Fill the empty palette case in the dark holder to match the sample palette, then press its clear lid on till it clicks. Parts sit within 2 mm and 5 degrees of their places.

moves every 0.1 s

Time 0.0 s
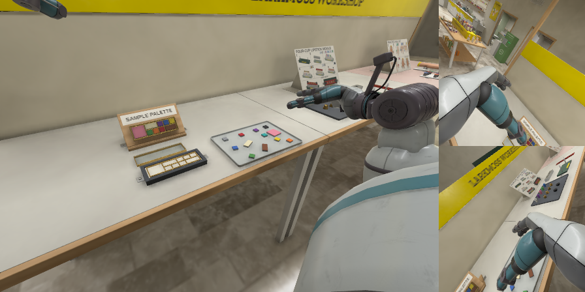C533 R556552392416531545550511586119t521486652i530630654m506630655e607637297 L427498321502544590600500497119t521513652i530370654m506370654e372515204 E445534

hold
R500498500 L500498500e499508505
R500493500e501493500 L501492500e501520518
R500486500e501487501 L501485500e504525526
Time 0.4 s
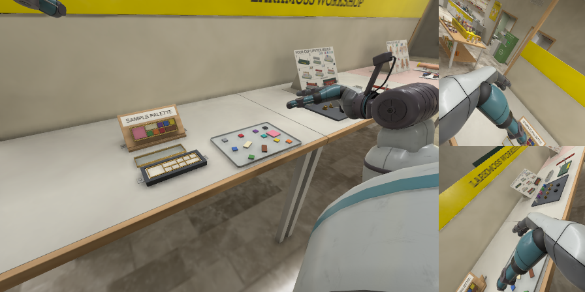C533 R556552392416531545550511586119t521486652i530630654m506630655e607638297 L427498321503544590600500497119t521513652i530370654m506370654e371521208 E445534

R501480500e501482502 L501480500e507522527
R501474500e501478505 L501475500e509516526
R500472500e502476507 L501472500501500501500e511511525
R500473500e501477506 L501473500e511506521
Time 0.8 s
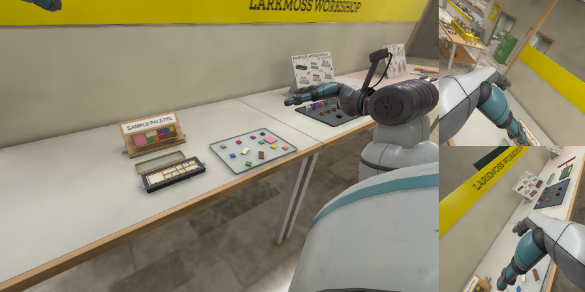C533 R554551393416530545550511586119t521486652i530630654m506630655e606638301 L425496322503544590600501497119t521514652i530370654m506370654e373537220 E445534

R500475500500500501500e500479504 L500476501e511502518
R500477500e499480503 L500478501e511499515
R500479500e498481502 L500479500e510498513
R500478500e497480503 L500478500e511498513
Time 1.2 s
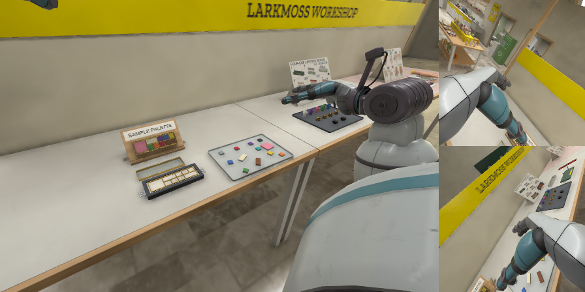C533 R553550395416530545550512586119t521486652i530630654m506630655e604639304 L423496323503544590600501497119t521514652i530370654m506370654e375546228 E445534

R500478499e497480503 L500478500e513498514
R500479500e497481502 L500479501e513498513
R500479500e496481502 L500480501e513498512
R500480500e495481501 L500481500e512495508
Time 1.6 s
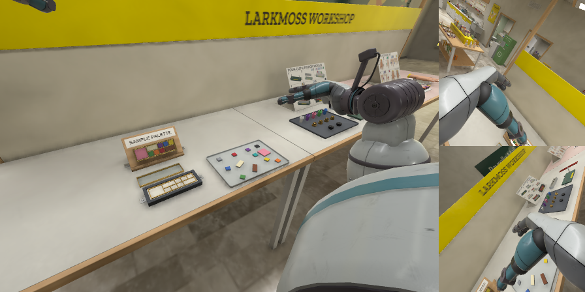C533 R550551396416530545550512586119t521486652i530630654m506630655e600640306 L421496325503543590600501497119t521514652i530370654m506370654e378556235 E445534

R499484500500500499500e493484497 L499486501e508493502
R499492500e493490497 L498493501500499500500e505496499
R499498500e496497498 L498500501
Re499501500
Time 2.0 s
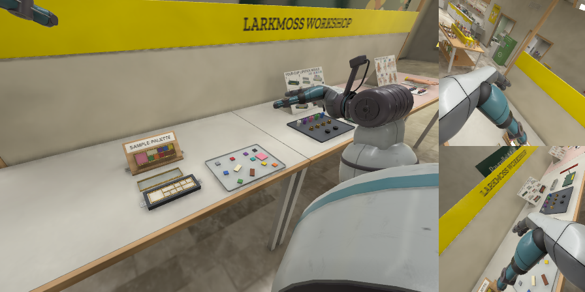C533 R548554397416531545550512586119t521486652i530630654m506630655e596642307 L419500327502544590600500498119t521514652i530370654m506370654e379560236 E445534

L501499501500500500500
L501498500
hold
B500500498
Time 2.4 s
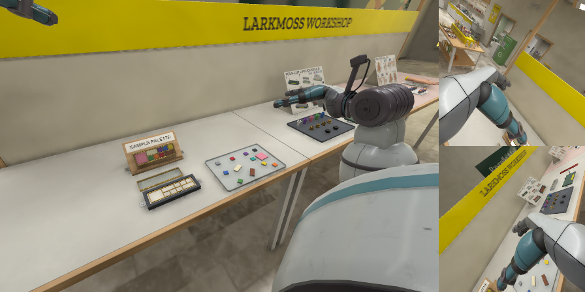C533 R549554397416530545550511586119t521486652i530630654m506630655e596642307 L419500326502544590600500498119t521514652i530370654m506370654e379560236 E445534

B499499488
B498498472
B497498456
B496497443
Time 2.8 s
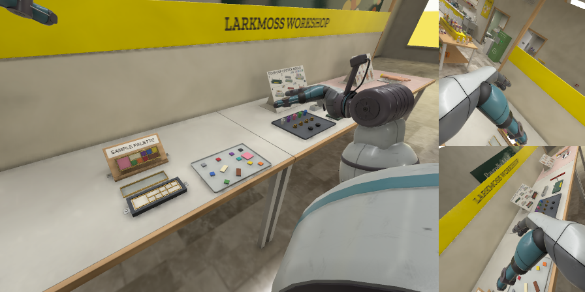C533 R549554397416531545550511586119t521486652i530630654m506630655e594642308 L419500326502544590600500497119t521514652i530370654m506370654e379560233 E445534

B495496434
B495496429
B495496429
B495497434
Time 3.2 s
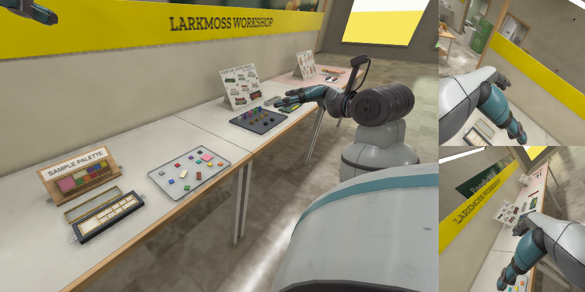C533 R549554397416530545550512586119t521486652i530630654m506630655e593642308 L419500326502544590600500498119t521514652i530370654m506370654e378560233 E445534

B496497442
B497497454
B498498468
B499499485
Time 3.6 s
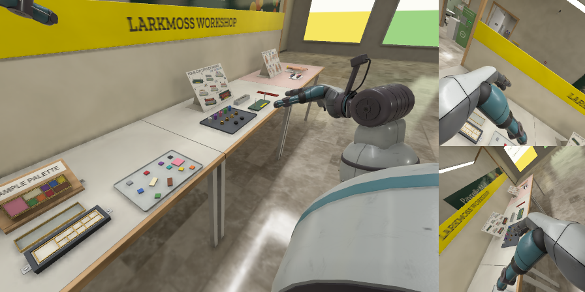C533 R549554397416530545550512586119t521486652i530630654m506630655e595642307 L419500326502544590600500498119t521514652i530370654m506370654e379560235 E445534

hold
hold
hold
hold
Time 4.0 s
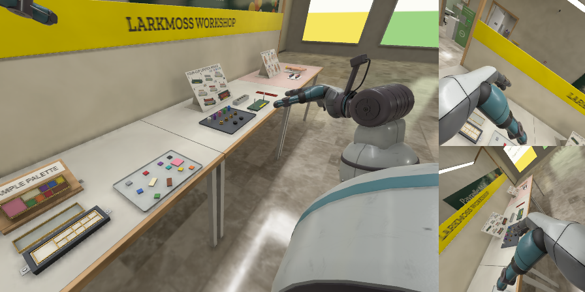C533 R549554397416530545550511586119t521486652i530630654m506630655e596642307 L419500326502544590600500498119t521514652i530370654m506370654e380560236 E445534

hold
E506501
E527506
E558512
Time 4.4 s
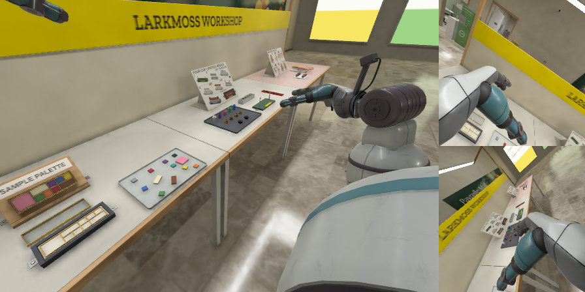C534 R558554394418530549554511583119t521486652i530630654m506630655e600641301 L424500331507544590600500492119t521514652i530370654m506370654e380560243 E448534

E588518
E604522
E598521
E572515
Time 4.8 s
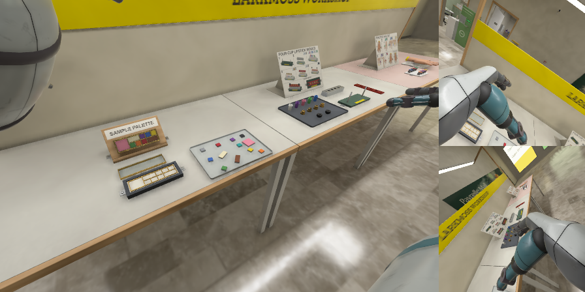C539 R619552358445530578583511555119t521486652i530630654m506630655e621640256 L472498352542544580588500453119t521514652i530370654m506370654e396558289 E472539

hold
hold
hold
L500500500
hold
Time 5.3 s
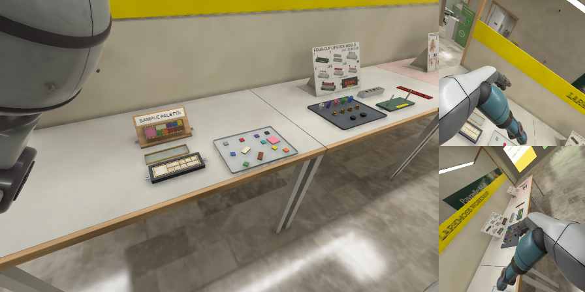C540 R631551346452530582588511547119t521486652i530630654m506630655e623639244 L483497354549544575584500445119t521514652i530370654m506370654e402557299 E477540

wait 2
Ri499500500m500498500
Ri497500500m500476498
Ri494500500m500446482
Ri493500499m502434454
Rm503454449
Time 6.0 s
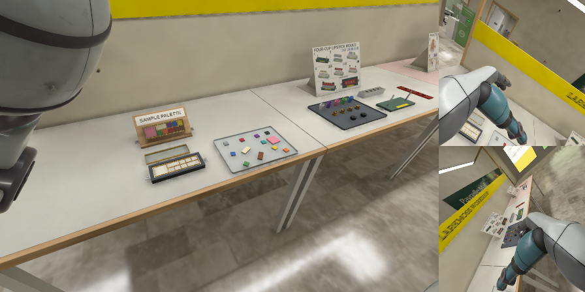C540 R631551346452530582588511547094t521486652i524628654m506573633e623639244 L483497354549544575584500445119t521514652i530370654m506370654e402558299 E477540

Rm502481465
hold
Rm500498492
Ri500499500m500500494
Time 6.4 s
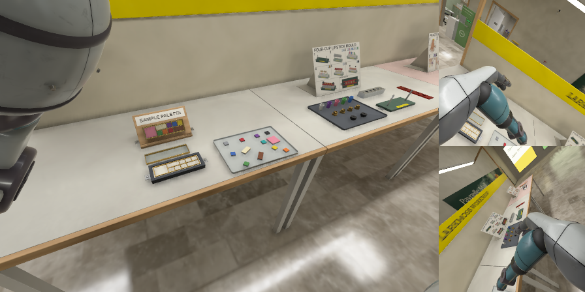C540 R631551346452530582588511547083t521486652i522626654m508554597e623639244 L483497354549544575584500445119t521514652i530370654m506370654e402558299 E477540

R498501502500499499500t500503501i500496501 L498500499
R495502506500498498500t500507501i499494500 L495500498500499500500e493495497
R491503512500496497500t500510501i499494499 L490500496500497500500e483487493
R486505518500493495500t500510500i500495498 L484500493500496500500e473481488
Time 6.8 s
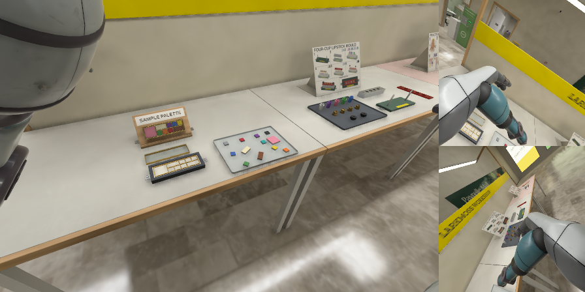C540 R629552348450532581586509549071t522494653i521615657m508555593e623639244 L481497353548544576585500447119t521514652i530370654m506370654e399555297 E477540

R479508526499489492500t500510500 L478500490500496500500e466476482
R473511533499487489500t500510500i500496499 L473499488500495500500e462474478
R469513539500484487500t500511500i500493500 L468499486500493500500e461472474
R466517543500482486500t500510499i500490496 L466500485499492500500e461472472
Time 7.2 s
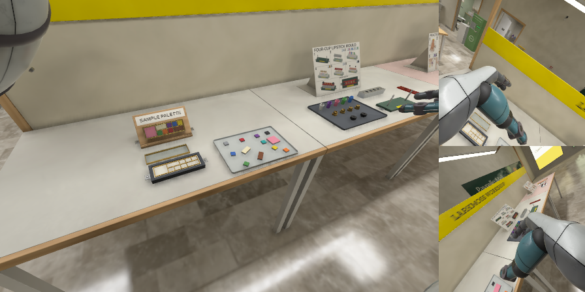C540 R618557361442541570576497565055t522507653i522609655m508555593e627636247 L470497349541543580589501454119t521514652i530370654m506370654e384545288 E477540

R464519546499480485500t501510493i501490490 L464499484499492500500e461471468
R464522546499480484500t502511485i502491485 L463500483499492500500e462472465
R464523545500479484500t502510482i501496492 L461499482499492500500e463474462
R464526544500479484500t501504490i502496492 L461500482499492500500e467478462
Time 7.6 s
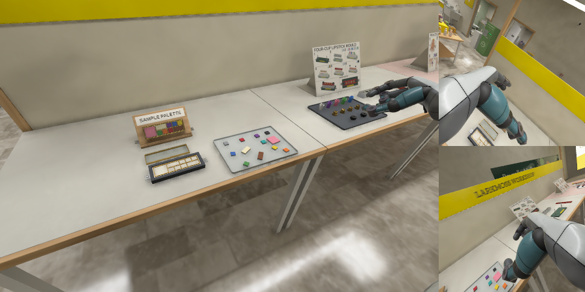C540 R602567380435556551551483584033t524522639i523595641m508555593e634628253 L454497341532543585594500465119t521514652i530370654m506370654e368534273 E477540

R465527543499478483500t500502495i501497494 L462499483499492500500e471478462
R466530542499478482500t500501497 L463500485499492500500e476481464
R468532540500478483500t501501498 L466500486499492501500e477487467
R469534538500478483500 L469500486499493501500e483489471
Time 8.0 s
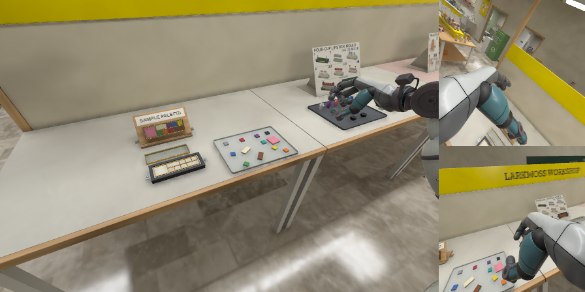C540 R587580396438573529516476596029t524524633i524592635m508555593e643615265 L438497335521543588597500476119t521514652i530370654m506370654e357526258 E477540

R471536536499477483500t500499500 L473500488500494500500e486492474
R472537533498477482500t499500500e510462540 L477500490500495500500e488493477
R476536529497479484500 L483499493500496500500e491493482
R480536524495481486500 L489501496499497500500
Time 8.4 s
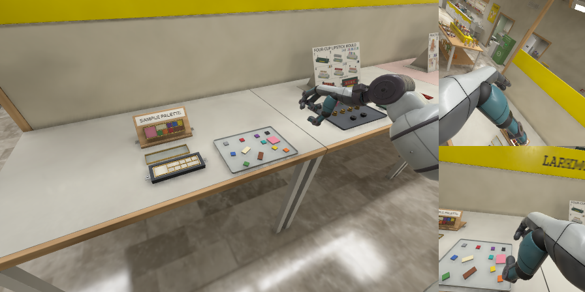C540 R576596409453588508479479595029t524524633i524592635m508555593e648599282 L428497330514543589599500484119t521514652i530370654m506370654e351523248 E477540

R483532521495482488500e499464538 L494499498
R486534519494484490500e492475536
R488536517493486491500e480496534
R488538514493490494500e473515528
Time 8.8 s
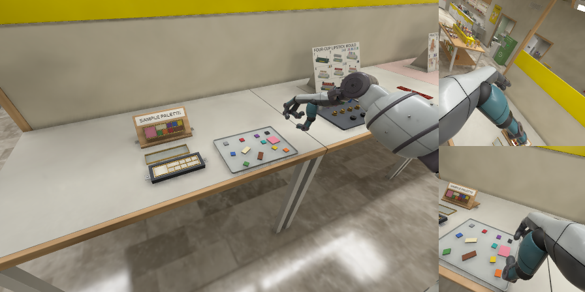C540 R570612416468594490454494589029t524524633i524592635m508555593e643590298 L427497329513544589599500485119t521514652i530370654m506370654e350523246 E477540

R490538511495495497500e476519518
R494536507496499499500
R497527504
R499518502500500500500
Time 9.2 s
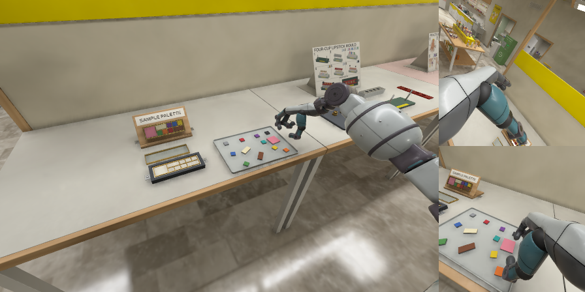C540 R567626419470594482450500587029t524524633i524592635m508555593e635597302 L427497329513544589599500485119t521514652i530370654m506370654e351523246 E477540

R499509500
R499503500
hold
hold
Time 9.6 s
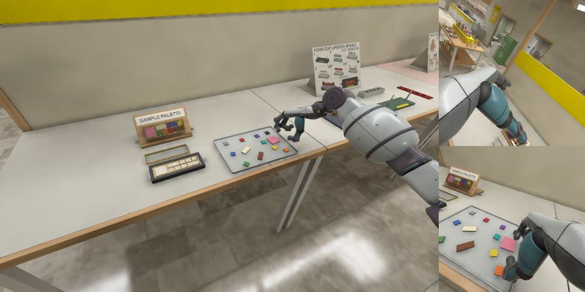C540 R567629420470594483450500586029t524524633i524592635m508555593e635598302 L427497329513544589599500485119t521514652i530370654m506370654e351523246 E477540

hold
R497501502
R493503505
R488507508500501500500
R486510510
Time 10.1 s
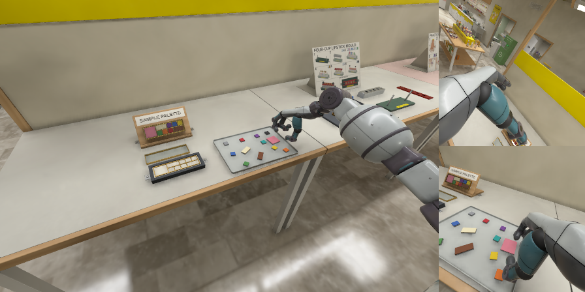C540 R564630421470594483450500587029t524524633i524592635m508555593e632600304 L427497329513544589599500485119t521514652i530370654m506370654e350523246 E477540

R488513508
R493512504
R498508501
R500503501
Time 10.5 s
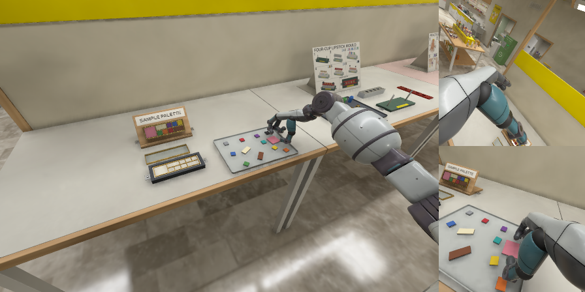C540 R561635423470594483450500587029t524524633i524592635m508555593e629602306 L427497329513544589599500485119t521514652i530370654m506370654e351523246 E477540

R500501500 L500500499
hold
hold
hold
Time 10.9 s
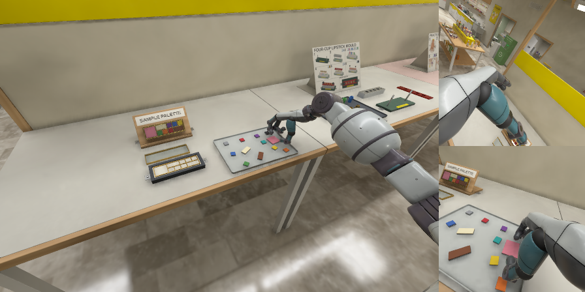C540 R561635424470594483451500587029t524524633i524592635m508555593e629602306 L427497329513544589599500485119t521514652i530370654m506370654e350523246 E477540

hold
R499500500500501501500
R498500499
R496502499
R496503501
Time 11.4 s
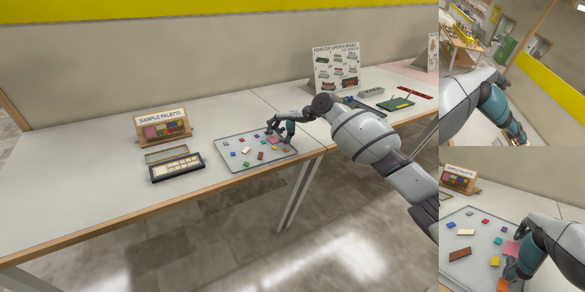C540 R560635423469594483451499587029t524524633i524592635m508555593e629603306 L427497329513544589599500485119t521514652i530370654m506370654e350523246 E477540

R496504501
R497504501
R498504500
R500503500
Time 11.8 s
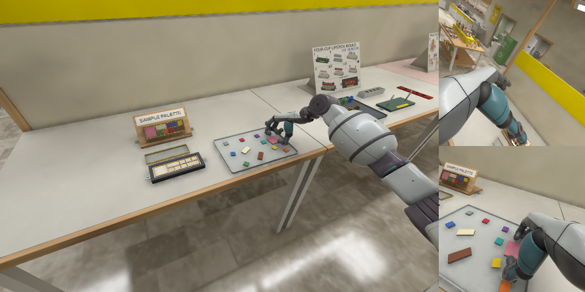C540 R559637424469594483451500587029t524524633i524592635m508555593e628604306 L427497329513544589599500485119t521514652i530370654m506370654e350523246 E477540

R501503500
R500503500
hold
R500502500
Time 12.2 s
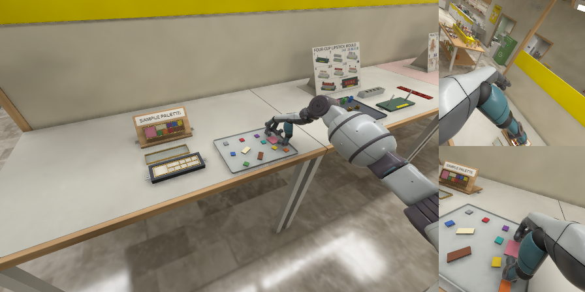C540 R559638424469594483451500587029t524524633i524592635m508555593e627604306 L427497329513544589599500485119t521514652i530370654m506370654e350523246 E477540

R500502500
R500503500
R500503500
R500503500
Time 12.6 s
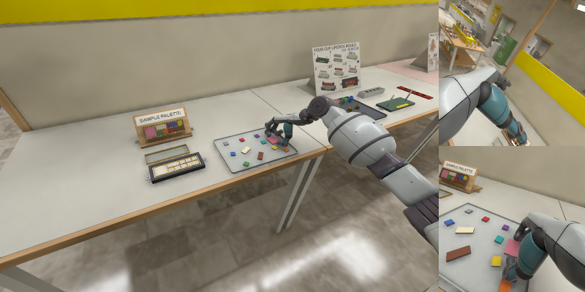C540 R559639424469594483451500587029t524524633i524592635m508555593e627604306 L427497329513544589599500485119t521514652i530370654m506370654e350523246 E477540

R500502500
R500502500
R500502500
R499503500
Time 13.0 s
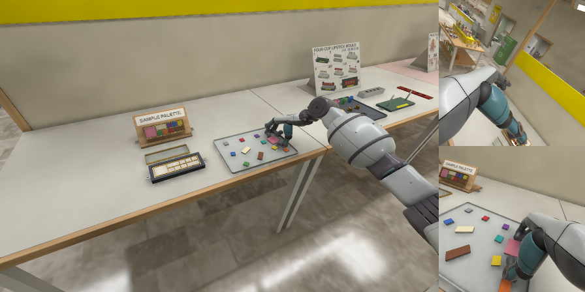C540 R559640424469594483451500587029t524524633i524592635m508555593e627605305 L427497329513544589599500485119t521514652i530370654m506370654e350523246 E477540

R499503500
R500503500
R500500500
Ri500500501
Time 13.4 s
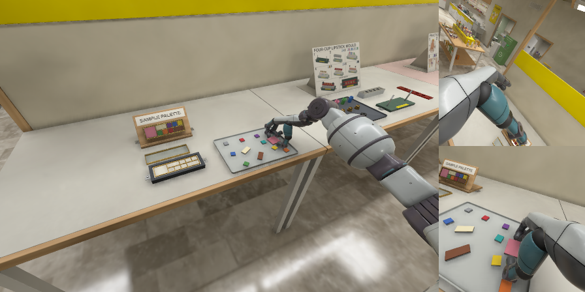C540 R559640424469594484451499587029t524524633i525592635m508555593e627605305 L427497329513544589599500485119t521514652i530370654m506370654e350523246 E477540

hold
hold
hold
hold
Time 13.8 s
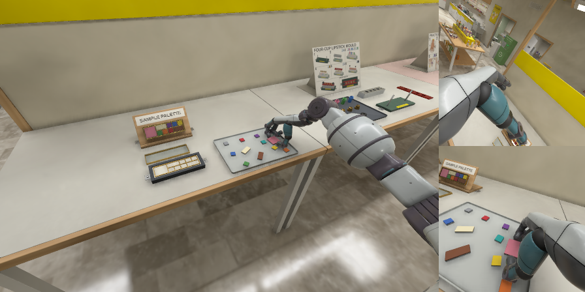C540 R559640424469594484451499587029t524524633i525592635m508555593e627605305 L427497329513544589599500485119t521514652i530370654m506370654e350523246 E477540

R499499502t500502500i500498500
R498498503t500504500i500496500
Rt500504500
R499499501t500505500i501495500
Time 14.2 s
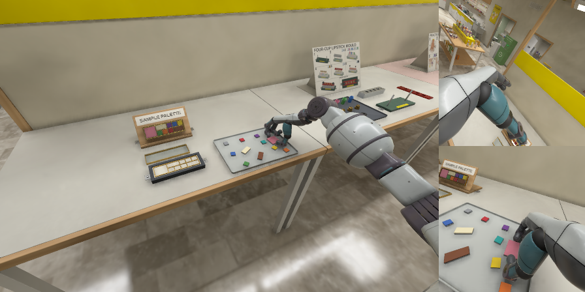C540 R558640425469594483451500587024t524527633i525589635m508555593e626605306 L427497329513544589599500485119t521514652i530370654m506370654e350523246 E477540

Rt500502500i501495500
Rt500500499i500498499
Rt500502498i500497498m500500498
Rt501505498i501496498m500499496
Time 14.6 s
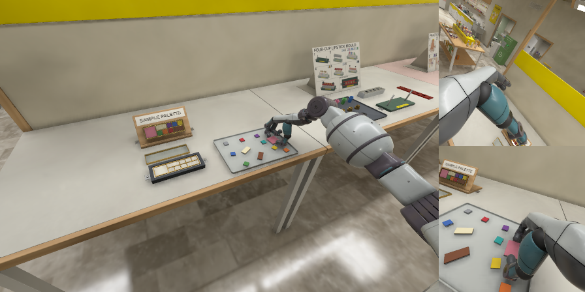C540 R558639425469594483451500587024t524527633i525587635m508555592e626605306 L427497329513544589599500485119t521514652i530370654m506370654e350523246 E477540

hold
R500495500t500506499i501494498m500500496
R498490499m501500496
R492481496502500500500m501500496
